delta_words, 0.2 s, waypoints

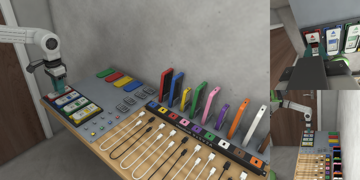R -329 510 719, 0 100 0, 74 0 -67, 24. Base. Camera 544, 1 58 82, 100 -2 0

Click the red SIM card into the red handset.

R down 1 tipaway 0 open 5 B500500500
